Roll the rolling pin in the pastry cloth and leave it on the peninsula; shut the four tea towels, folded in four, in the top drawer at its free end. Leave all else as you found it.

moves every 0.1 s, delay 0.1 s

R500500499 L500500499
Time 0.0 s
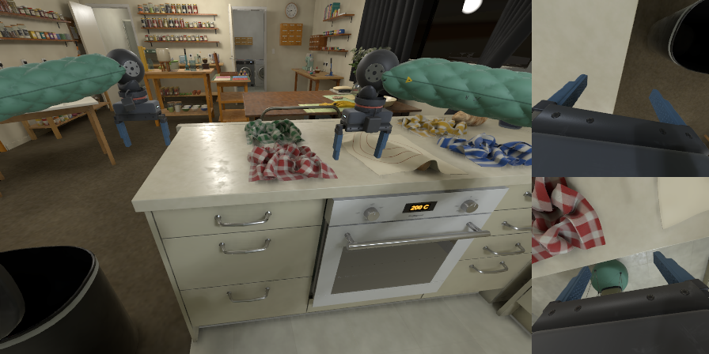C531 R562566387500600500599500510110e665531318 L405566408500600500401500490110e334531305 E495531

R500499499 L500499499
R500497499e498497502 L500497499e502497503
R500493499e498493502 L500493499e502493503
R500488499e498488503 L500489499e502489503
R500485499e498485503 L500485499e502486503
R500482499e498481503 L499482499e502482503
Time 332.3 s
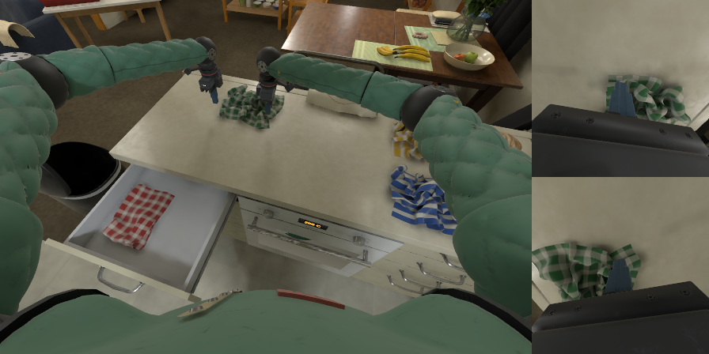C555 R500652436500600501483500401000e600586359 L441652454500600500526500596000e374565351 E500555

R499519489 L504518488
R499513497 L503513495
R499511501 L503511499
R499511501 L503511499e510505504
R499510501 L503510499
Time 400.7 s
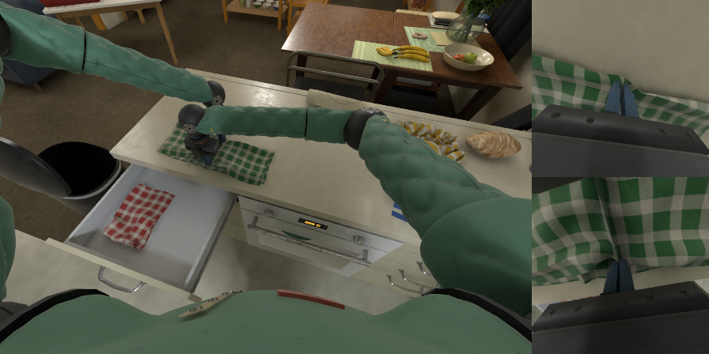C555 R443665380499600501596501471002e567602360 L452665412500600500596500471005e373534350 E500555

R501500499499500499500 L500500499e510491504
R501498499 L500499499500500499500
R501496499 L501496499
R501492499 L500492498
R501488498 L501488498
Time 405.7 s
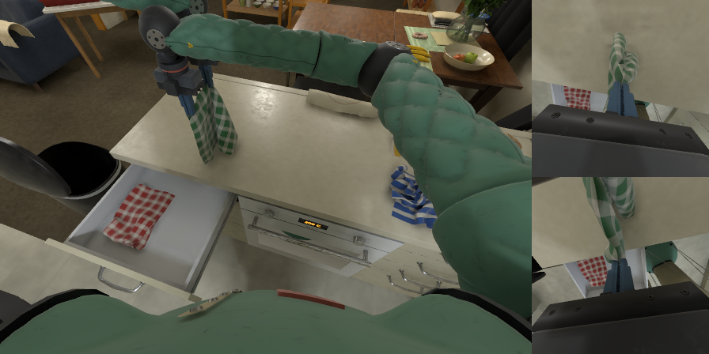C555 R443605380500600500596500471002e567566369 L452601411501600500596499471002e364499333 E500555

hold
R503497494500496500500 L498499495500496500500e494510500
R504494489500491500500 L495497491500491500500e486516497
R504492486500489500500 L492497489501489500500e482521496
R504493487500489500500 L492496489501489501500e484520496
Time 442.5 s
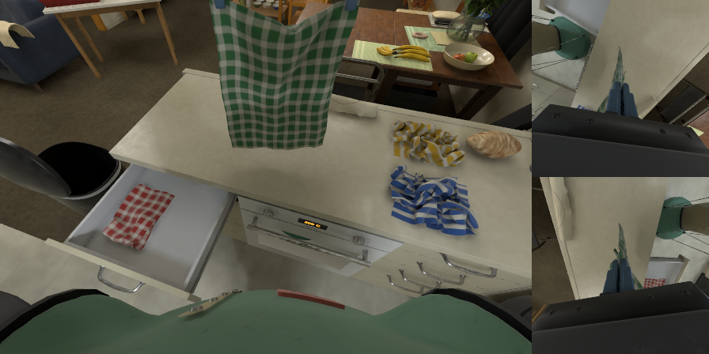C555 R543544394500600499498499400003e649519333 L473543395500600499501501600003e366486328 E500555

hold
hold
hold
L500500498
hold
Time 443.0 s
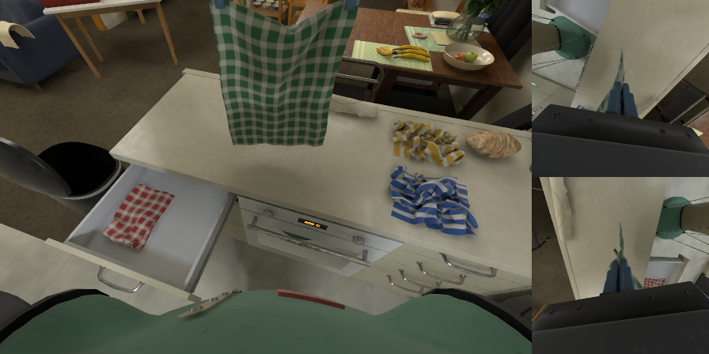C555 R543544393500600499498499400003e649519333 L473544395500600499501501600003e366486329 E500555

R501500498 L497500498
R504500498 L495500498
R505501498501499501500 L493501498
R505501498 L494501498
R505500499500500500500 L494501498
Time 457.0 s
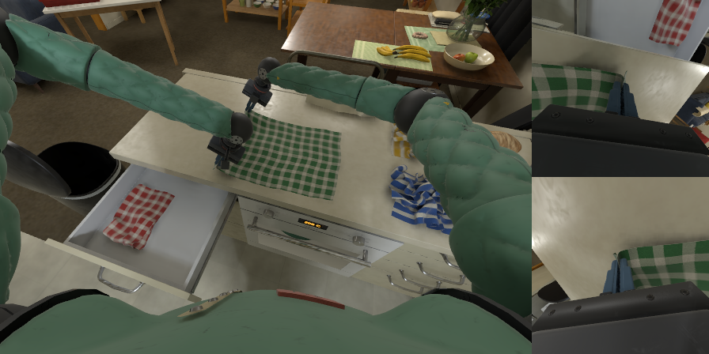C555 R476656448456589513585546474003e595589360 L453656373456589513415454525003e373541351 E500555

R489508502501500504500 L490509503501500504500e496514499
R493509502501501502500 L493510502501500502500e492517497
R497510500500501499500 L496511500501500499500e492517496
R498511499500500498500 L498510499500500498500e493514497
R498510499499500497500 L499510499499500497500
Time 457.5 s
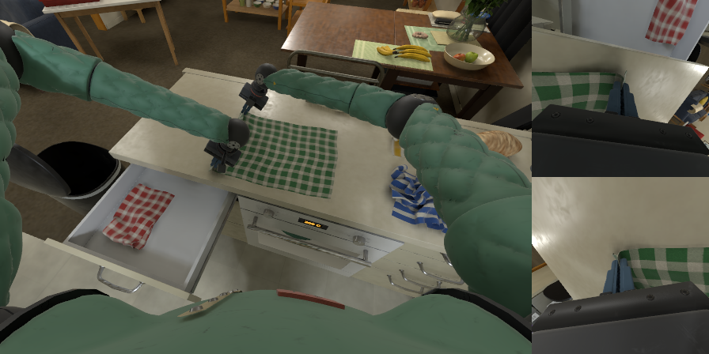C555 R472660449453587514583549474003e592592359 L449660374453587514416451525003e370546349 E500555

R500507499497500492500 L500507500498500492500
R501504499496500487500 L501504499496500487500
R501501499496500484500 L501502499495500484500
R501501499495500483500 L501502499495500484500
R502500499495500483500 L501501498495500484500e473504480
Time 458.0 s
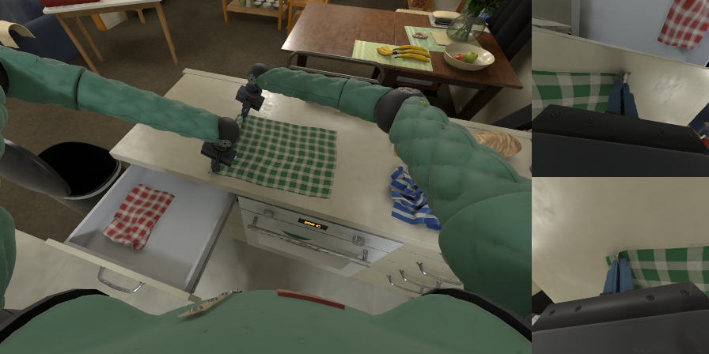C555 R472664449468594509590533472003e583588363 L449664374468594510410467527003e360551343 E500555

R503500499495500484500 L503500499495500483500
R503500498495500484500 L503501498495500483500
R503500498495500484500 L502502498495500485500
R501499499497500490500 L501501499497500490500
hold
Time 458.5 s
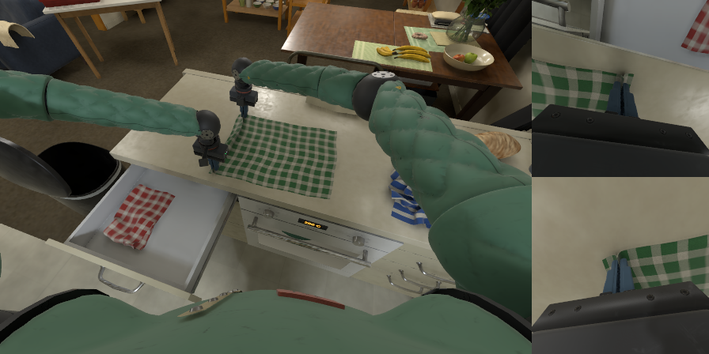C555 R473665449497600500596503471003e566581367 L450665374496600501404496529003e347555332 E500555

R503500499500500499500 L502500499
hold
hold
hold
R501500498
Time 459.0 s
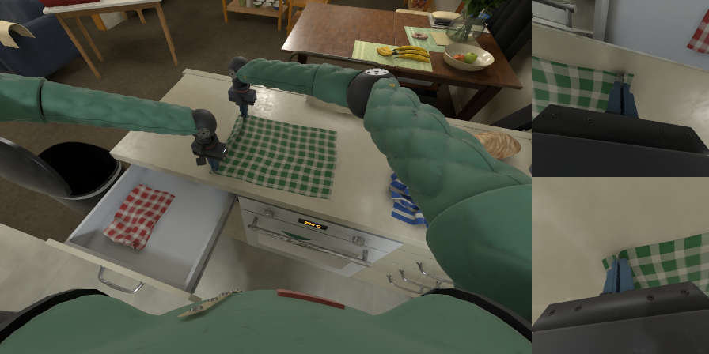C555 R473665449500600500596500471003e564580367 L450665374500600500404500529003e346555330 E500555

hold
R502500498
hold
hold
L501500499
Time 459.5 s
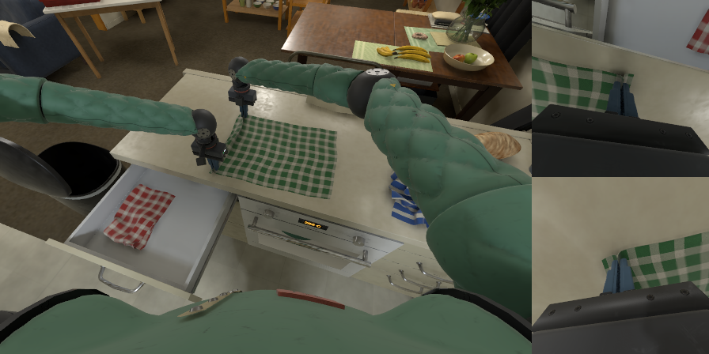C555 R473665449500600500596500471003e565580367 L450665374500600500404500529003e346555330 E500555

hold
R501501499 L501501499
R501502499 L501502499
R501503499 L501503499
R501502499500500500510 L501502499500500500510
R500499499500500500506 L500500499500500500505
R498497499500500500504 L498498500500500500509
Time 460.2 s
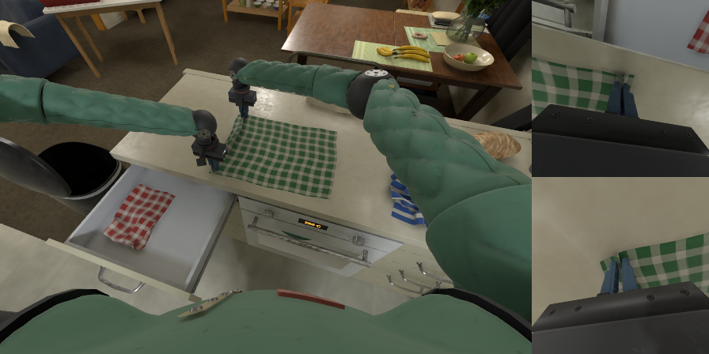C555 R473666449500600499596500471013e564580367 L450665374500600500404500529008e346556331 E500555

R497498499 L497499500
R498501500 L498501500
R499502500 L499502499
R500501499
hold
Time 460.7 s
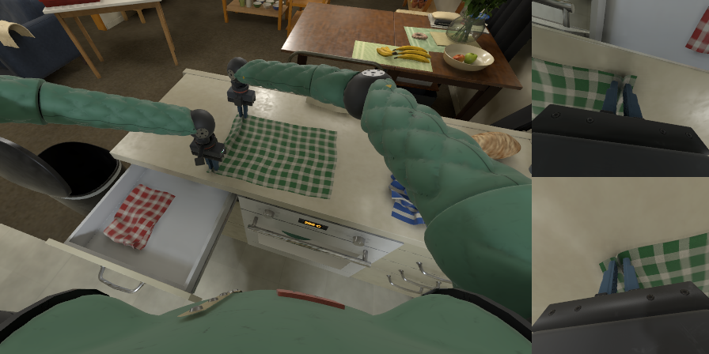C555 R472666450500600499596500471012e563580367 L449665375500600500404500529012e345556330 E500555

hold
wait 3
R501502499 L501501499
R501503499 L501502499
R501503498 L501503499
R500503499500500500508 L500503500501500500508
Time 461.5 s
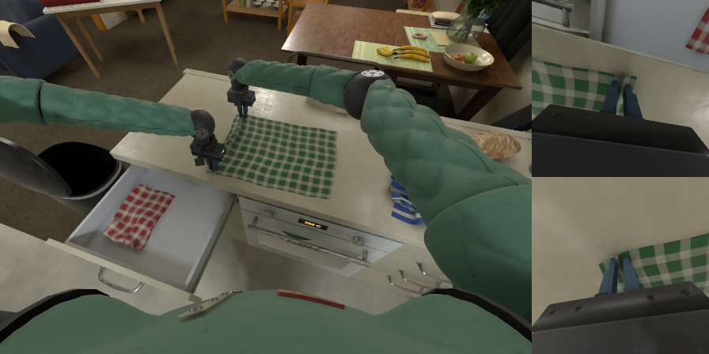C555 R472666450500600499596500471012e562581367 L449666375500600500404500529012e345556330 E500555

R499503499 L499504500
R497503500500500500515 L497503500500500500513
R496503500 L496503500
R496503500500500500508 L496503501500500500507
R497503500 L496503501
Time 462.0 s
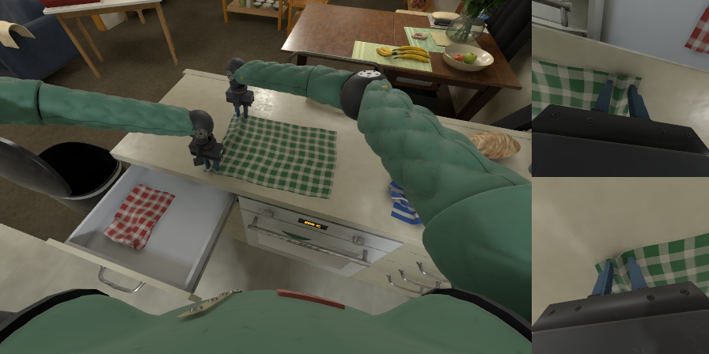C555 R470666450500600500596500471035e560581367 L447666375500600500404500529034e344556329 E500555

R497503500500500500508 L496503501500500501508
R497502500 L495502500
R497502500500500500508 L495502500500500500508
R496503500 L495503500
R497503499
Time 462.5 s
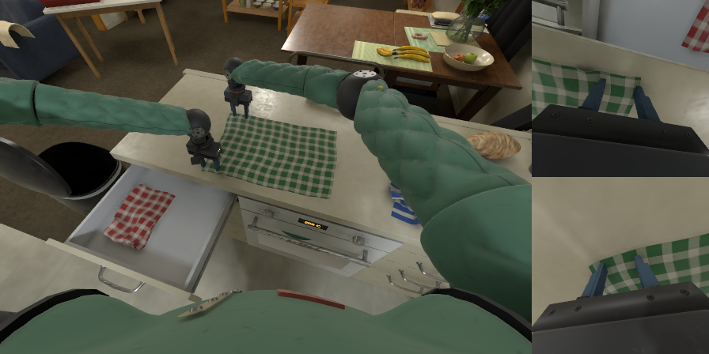C555 R468666451500600500596500471050e558581367 L445666376500600500404500529050e343556328 E500555

L499503499
R501503499
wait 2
R502495498 L500495499
R503488498 L500488499
R504483498 L501483499
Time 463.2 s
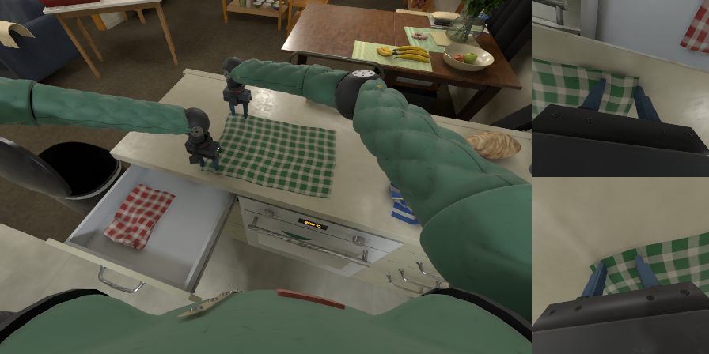C555 R467665451500600499596500471050e557581367 L444664376500600500404500529050e343555327 E500555

R507481496 L501482498500501500500
R518483488500506501500 L501484502500507500500
R531485481500513501500 L500487506500513501500
R539486478500517500500 L500488508500516501500
R540486477500517500500 L500488508500517500500e502491503
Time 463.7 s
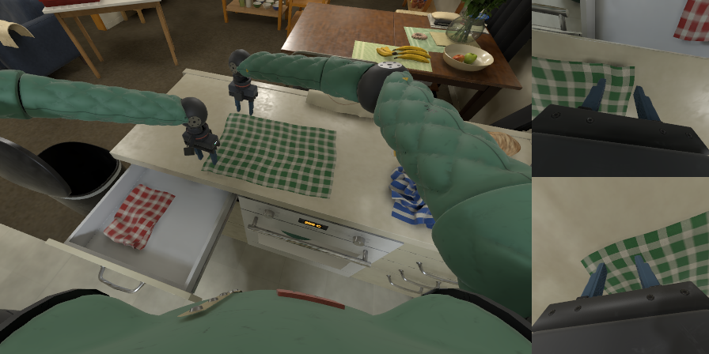C555 R477656446500600500591500460050e570576367 L444656378500600500409500540050e342552326 E500555

R538487477499516500500 L499489508500517500500
R539487476499517500500 L498489508500517500500
R538486477500517500500 L499488508500517500500
R538486477500517500500 L500489507500516500500
R539486477499517500500 L500489507500516501500
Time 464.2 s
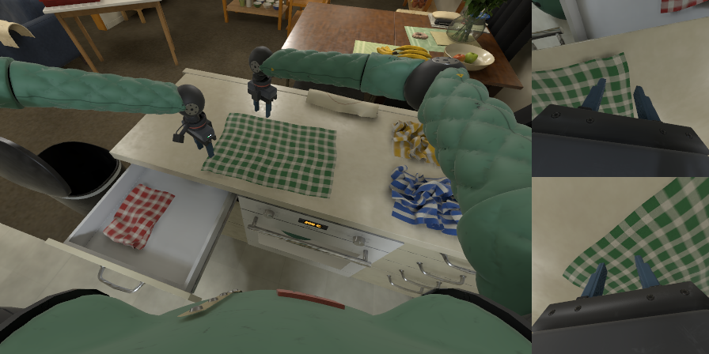C555 R496649434500600501575500434050e596571364 L443650383500600500425500566050e341547326 E500555

R539487477499517500503 L500489508500517501503e505491505
R539487477500517500500 L500489508500517500500e504490504
R538488477500516500500 L500490508500516500500
R538494474499517500500 L503494512500517500500
R538501470499518500500 L507499516500518500500
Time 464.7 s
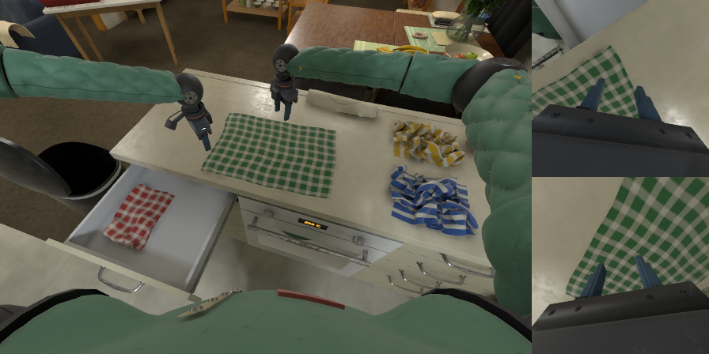C555 R518641422500600500549500413053e623568354 L443644388500600500452500587053e343543328 E500555

R538505469499518500500 L509502518500518500500
R538505469500518500500 L508503519500518500500
R539505469500519500500 L509503519501518500500
R538504469500519500500 L509502518501518500500e517500515
R537504469499518500500 L508502518500518500500
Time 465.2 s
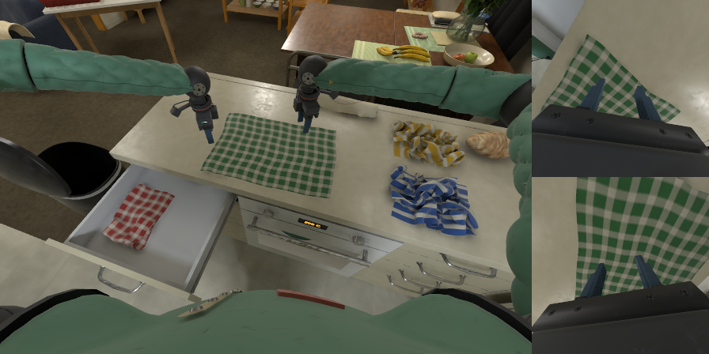C555 R535643408500600501521501402053e639569343 L446645397500600500479500598053e347544333 E500555

R538505468499518500500 L508502519500519500500
R538506469499518500500 L508503519500519500500
R537505470500518500500e530498470 L508502518501518500500
R538504469500519500500 L508502519501518500500
R534503471500517500500 L507502517500516500500e516501512
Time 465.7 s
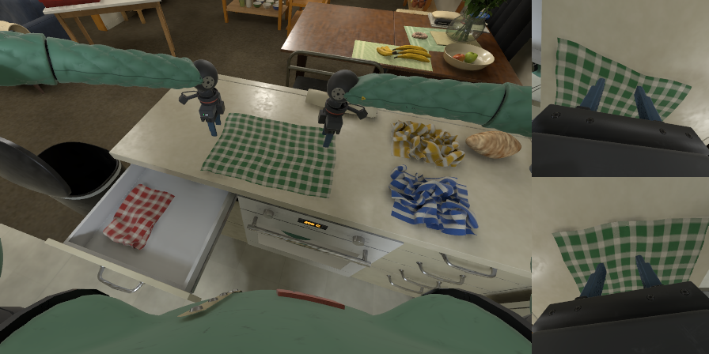C555 R555646392500600500487500401053e658568327 L450646408500600500513500599053e354544339 E500555

R521503481499510500500 L505501510500510500500
R507502493 L501501503
R499500499500500500500
hold
hold
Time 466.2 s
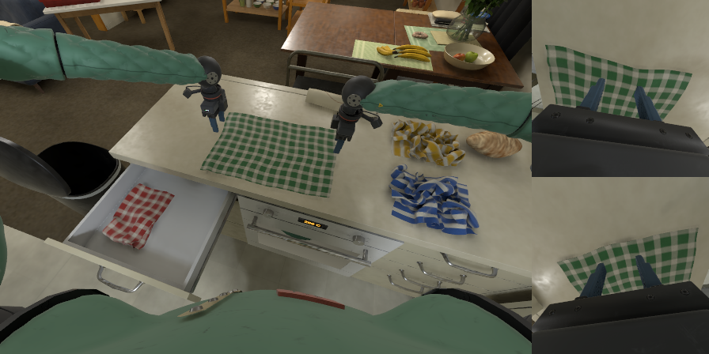C555 R563646386499600500475500403053e666567318 L452645412500600500525500597053e358543342 E500555

hold
hold
R499501499
R498501499 L499500499
hold
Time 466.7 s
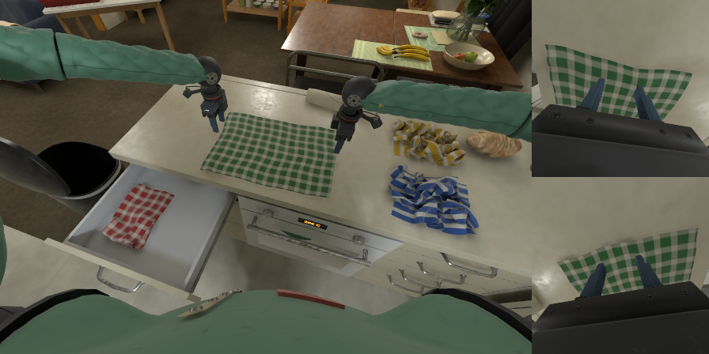C555 R563646386499600500475500403053e666568318 L452645412500600500525500597053e358543342 E500555

hold
hold
R499508499 L500508498500501500500
R498517499 L500517498
R498522498500500499500 L499523498500501500500
R498521499 L499523498501501500500
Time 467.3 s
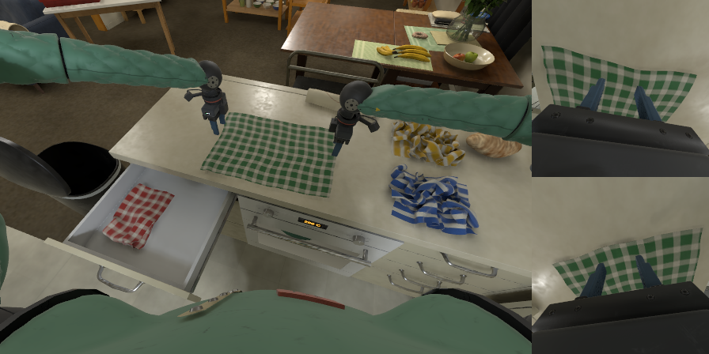C555 R562650386499600500475500403053e665569318 L452650412500600500526500597053e358545342 E500555

R498521498e494507505 L499523497501501500500
R499519498500499500500e494505505 L499520497500501500500
R499516498 L499517498500501500500
R499514498 L499514499
R500511499 L500511499
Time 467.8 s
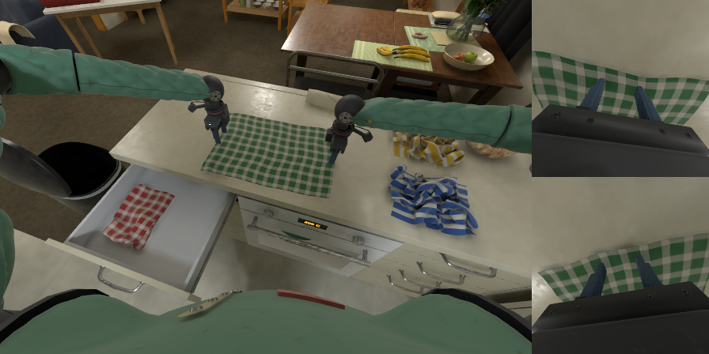C555 R561661386500600500476500403053e664573319 L451661411500600500528500596053e360551343 E500555

R500510499 L500510499
R499507499 L500507499
hold
L499500499
hold
hold
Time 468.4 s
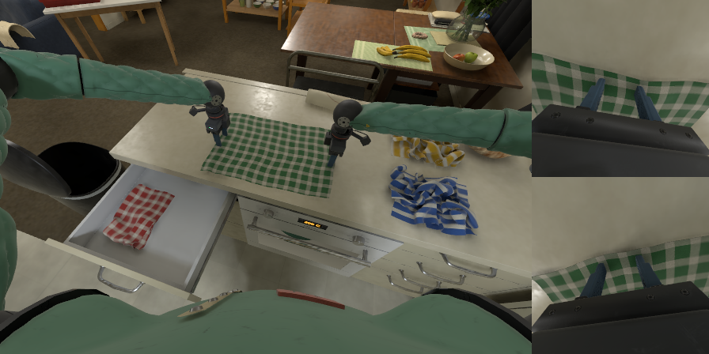C555 R561664386500600500476500403053e663575320 L451664411500600500528500596053e360554344 E500555

R500501499 L500501499
R500502500 L500502499
R500503499 L499503499
R499503499 L499503499
R499503499 L499503499
R500503499500500500497 L500503499500500500497
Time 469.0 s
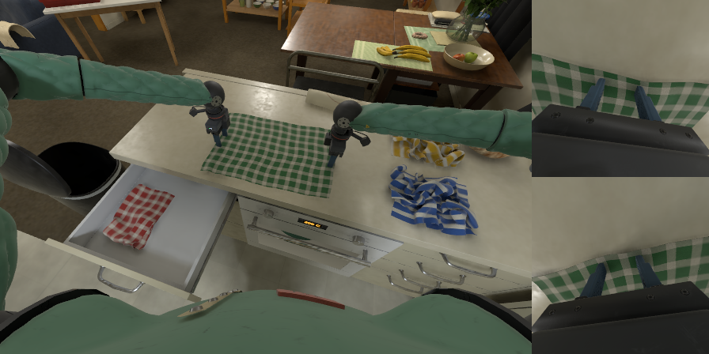C555 R561665386500600500476500403053e663576320 L451665411500600500528500596053e360554344 E500555

R500503499 L500504499500500500509
R500504499500500500490 L500504499500500500490
hold
L500503499
hold
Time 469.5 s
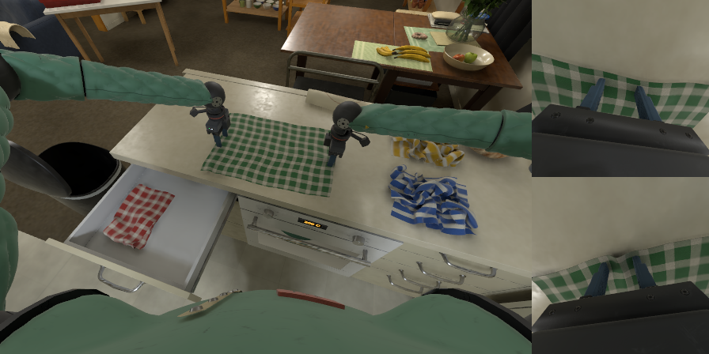C555 R562666386500600500476500403044e663576320 L451665412499600500528500596053e361555344 E500555

R499503498
hold
R500503498500500500494 L499503499500500500493
hold
R500503499500500500494
hold
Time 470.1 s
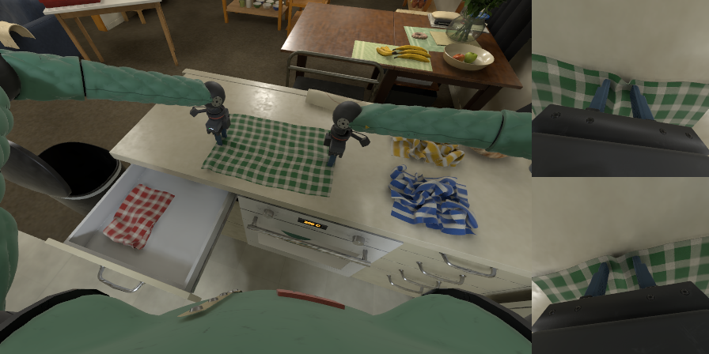C555 R561666386500600500476500403042e663576320 L452665412499600500528500596036e361555344 E500555

R499503498500500500492 L499503498500500500493
hold
hold
hold
R500503498500500500492 L499504498500500500492
